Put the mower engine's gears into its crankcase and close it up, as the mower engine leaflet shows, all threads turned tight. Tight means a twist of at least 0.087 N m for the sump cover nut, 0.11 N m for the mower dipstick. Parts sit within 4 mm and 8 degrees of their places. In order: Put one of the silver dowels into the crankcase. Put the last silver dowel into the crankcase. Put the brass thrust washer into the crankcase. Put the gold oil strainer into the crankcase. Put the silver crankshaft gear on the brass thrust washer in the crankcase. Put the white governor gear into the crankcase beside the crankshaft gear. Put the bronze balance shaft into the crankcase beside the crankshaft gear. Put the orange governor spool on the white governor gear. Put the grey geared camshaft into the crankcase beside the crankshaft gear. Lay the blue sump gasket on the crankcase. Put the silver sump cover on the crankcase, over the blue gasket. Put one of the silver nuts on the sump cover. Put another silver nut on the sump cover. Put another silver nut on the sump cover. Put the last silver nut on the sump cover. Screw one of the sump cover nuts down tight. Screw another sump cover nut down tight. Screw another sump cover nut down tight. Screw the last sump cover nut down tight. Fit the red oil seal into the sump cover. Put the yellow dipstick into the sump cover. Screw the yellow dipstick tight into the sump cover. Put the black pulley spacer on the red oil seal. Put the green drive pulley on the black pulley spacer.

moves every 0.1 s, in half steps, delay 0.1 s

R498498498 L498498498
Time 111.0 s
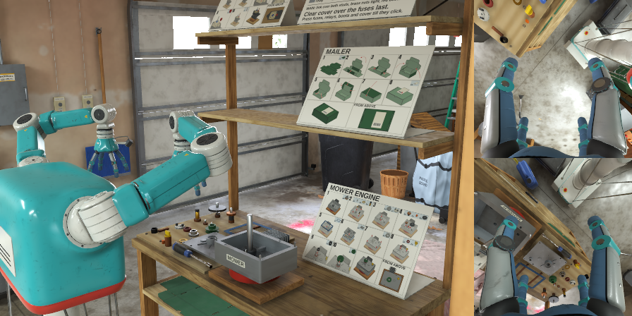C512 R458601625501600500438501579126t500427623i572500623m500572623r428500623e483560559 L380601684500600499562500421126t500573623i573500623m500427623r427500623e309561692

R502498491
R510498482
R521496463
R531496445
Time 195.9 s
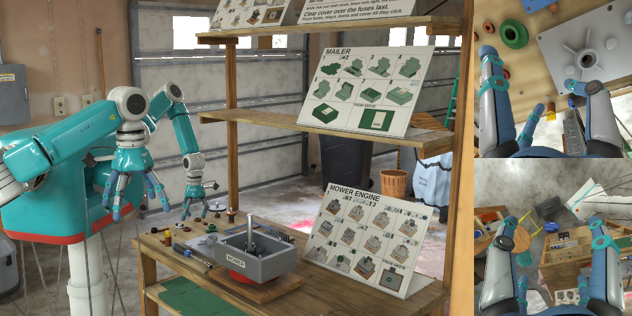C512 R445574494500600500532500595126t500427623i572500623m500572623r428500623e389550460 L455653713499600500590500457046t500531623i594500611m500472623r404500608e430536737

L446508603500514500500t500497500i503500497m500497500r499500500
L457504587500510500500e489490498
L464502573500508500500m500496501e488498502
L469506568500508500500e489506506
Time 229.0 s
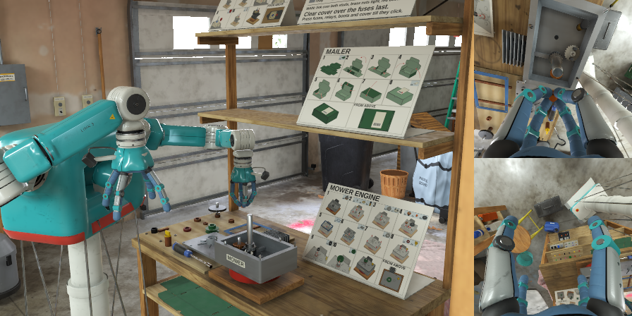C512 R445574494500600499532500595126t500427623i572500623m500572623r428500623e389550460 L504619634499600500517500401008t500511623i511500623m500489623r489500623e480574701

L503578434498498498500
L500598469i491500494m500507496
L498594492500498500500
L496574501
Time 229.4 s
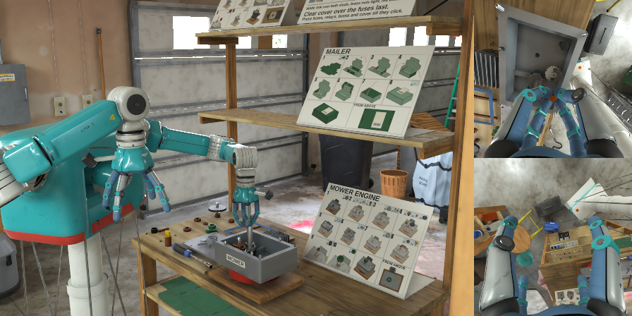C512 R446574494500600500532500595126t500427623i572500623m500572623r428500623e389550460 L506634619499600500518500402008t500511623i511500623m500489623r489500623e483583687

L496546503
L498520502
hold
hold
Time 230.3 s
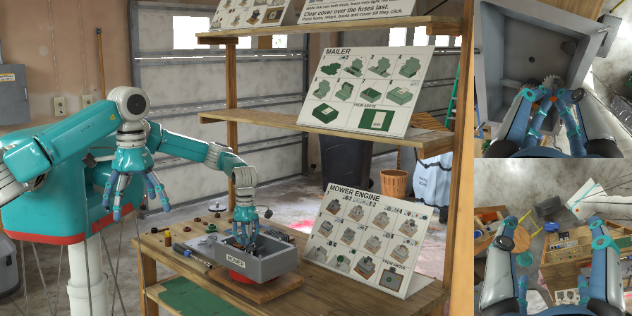C512 R446574494500600500532500595126t500427623i572500623m500572623r428500623e389550460 L505647619501600499519498402008t500511623i511500622m500489622r489500623e481589688

L498510498
L498510500
L498508500
hold
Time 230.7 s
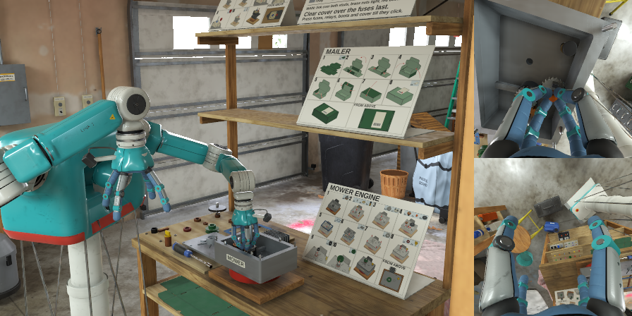C512 R446574494500600500532500595126t500427623i572500623m500572623r428500623e389550460 L505650619503600498519497402008t500511623i511500622m500489623r489500623e480590688

hold
hold
Lt500498499i496500498m500504498r504500498
Lt500499500i499500500m500501500r501500500
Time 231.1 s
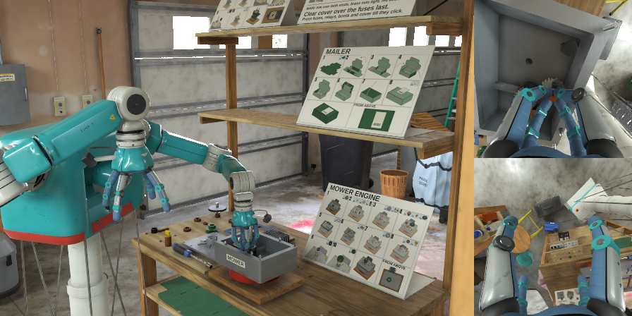C512 R445574494500600500532500595126t500427623i572500623m500572623r428500623e389550460 L505650618503600498519497402008t500511623i511500622m500489623r489500623e480591688

Lt500502500i502500500m500498500r498500500
Lt500503500i503500500m500497500r497500500
Lm500497500
Lr498500500
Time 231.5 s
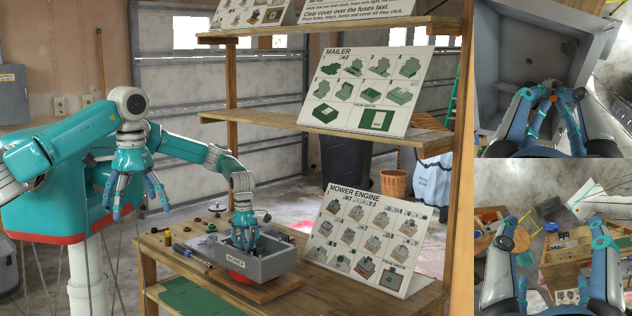C512 R445574494500600500532500595126t500427623i572500623m500572623r428500623e389550460 L505650618503600498519497402013t500513623i513500623m500487623r487500623e480591688

Lt500502500r498500500
Lt500501500i501500500m500499500
L498482500
L498452500
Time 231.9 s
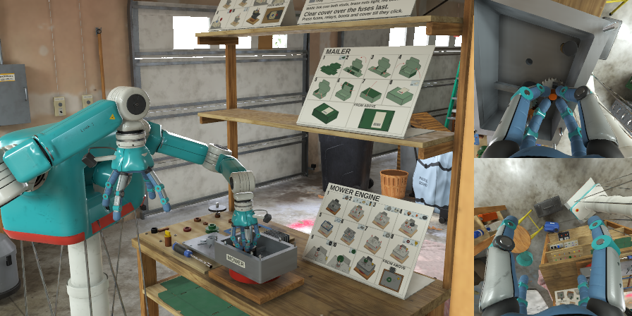C512 R445574494500600500532500595126t500427623i572500623m500572623r428500623e389550460 L505650619503600498519497402016t500515623i514500623m500486623r485500623e480591688

L498420502500498498500m500499500
L496396503500492500500i501500500
L496388519500486502500
L490398549500484502500
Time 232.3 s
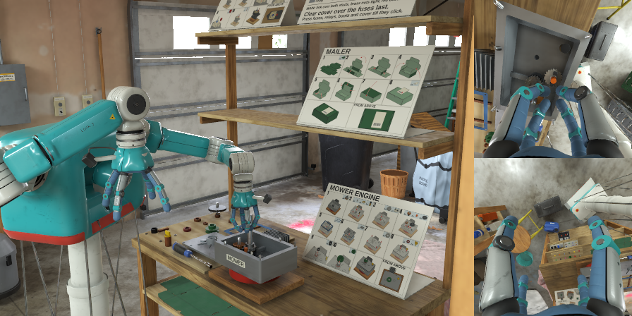C512 R445574494500600500532500595126t500427623i572500623m500572623r428500623e389550460 L505632619503600498523497403017t500515623i515500623m500485623r485500623e483584689

L486434580500482500500
L481476606500480500500
L478508619500476502500
L479522619498476502500
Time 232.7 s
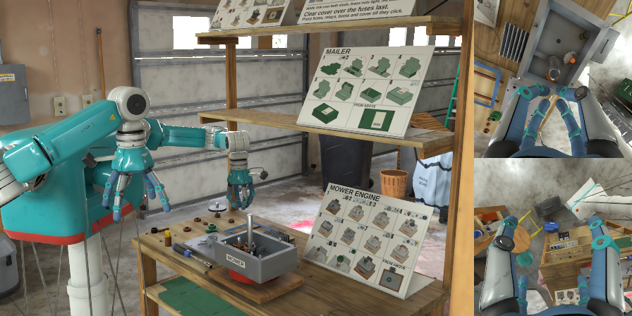C512 R445574494500600500532500595126t500427623i572500623m500572623r428500623e389550460 L502621638503600498537497407017t500515623i515500623m500485623r485500623e478575704

L479526619500474502500
L479526617500474502500
L479524619500472502500
L479524619500472502500
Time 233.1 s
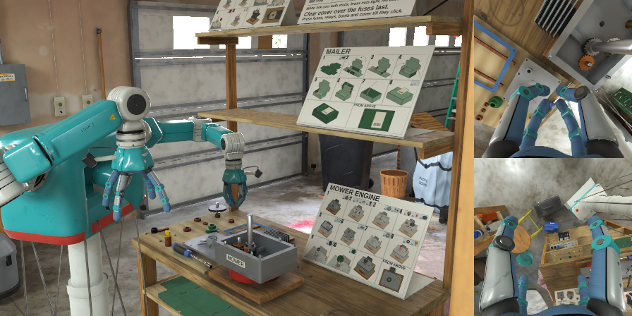C512 R445574494500600500532500595126t500427623i572500623m500572623r428500623e389550460 L497627664502600498555497416017t500515623i515500623m500485623r485500623e462569725

L479526619500470502500
L479526617500470502500
L479526617500470502500
L479524617500470502500
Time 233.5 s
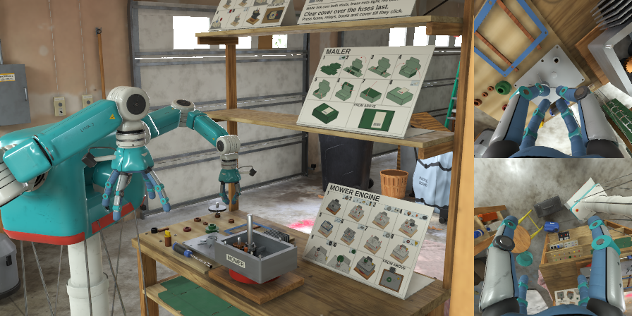C512 R445574494500600500532500595126t500427623i572500623m500572623r428500623e389550460 L492633690501600499572498431017t500515623i515500623m500484623r485500623e444554737

L479524619500470500500
L481526618500470500500
L481526616500470502500
L479526619500472502500
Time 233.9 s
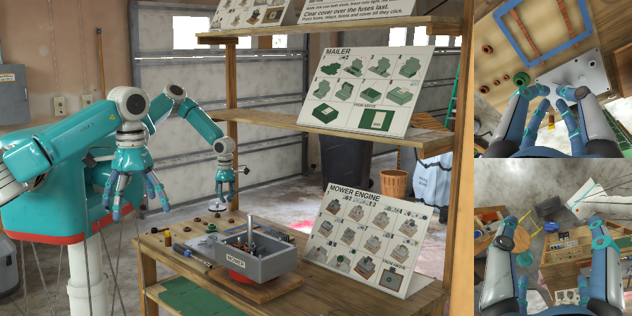C512 R445574494500600500532500595126t500427623i572500623m500572623r428500623e389550460 L487639716501600500586499449017t500515623i515500623m500484623r485500623e435539737

L479526619500472500500
L479524619500472500500
L479524617500474500500
L481526616500476502500
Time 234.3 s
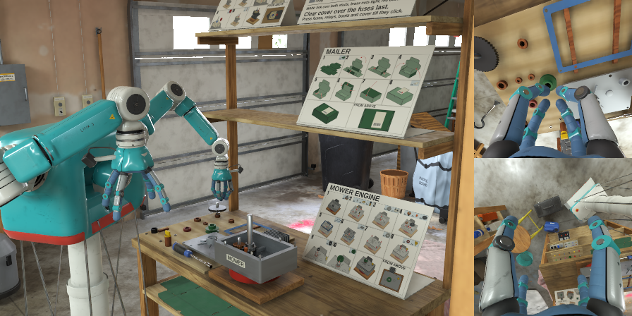C512 R445574494500600500532500595126t500427623i572500623m500572623r428500623e389550460 L482645742501600500595499469017t500515623i515500623m500484623r485500623e434537736

L481528618500478502500
L479528619500480500500
L481524614502482500500
L482522610502484500500
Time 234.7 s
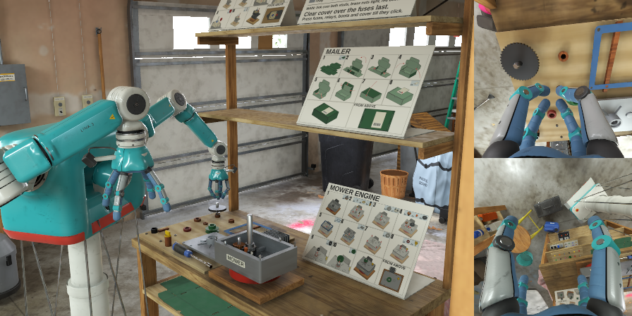C512 R445574494500600500532500595126t500427623i572500623m500572623r428500623e389550460 L477651768500600500599500485017t500515623i515500623m500484623r485500623e434545739

L485526587500488500500
L491532555500492500500
L495526526502496500500
L498510509
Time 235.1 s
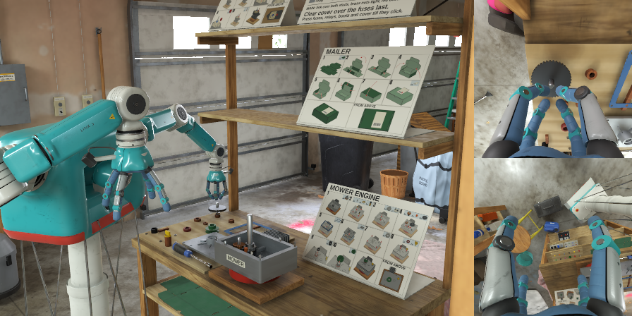C512 R445574494500600500532500595126t500427623i572500623m500572623r428500623e389550460 L474657784500600500600500493017t500515623i515500623m500484623r485500623e435559741

hold
hold
hold
L502514502t500503500i503500500m500497500r497500500
L502528502500500502500
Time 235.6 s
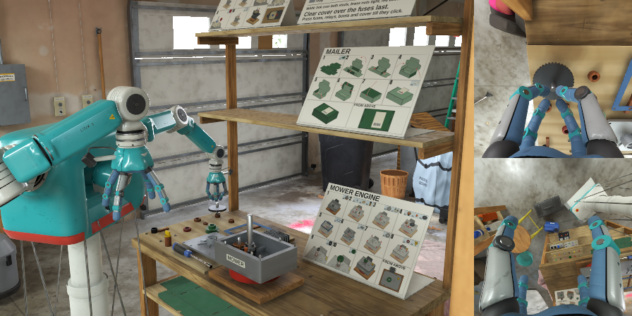C512 R445574494500600500532500595126t500427623i572500623m500572623r428500623e389550460 L474658784500600500600500493017t500515623i515500623m500484623r485500623e435561741

L500532500
L500526502
L500514502
hold
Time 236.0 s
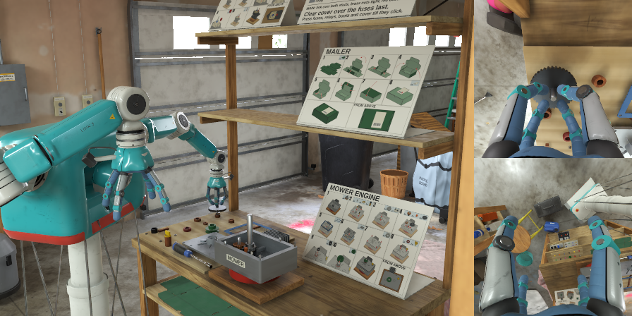C512 R445574494500600500532500595126t500427623i572500623m500572623r428500623e389550460 L474665785499600500600501493023t500518623i518500623m500482623r482500623e436568741

hold
Lt500495500i497500500m500504500r504500500
Li496500500r505500500
Lt500495500m500505500
Lt500495500i496500500m500505500r505500500
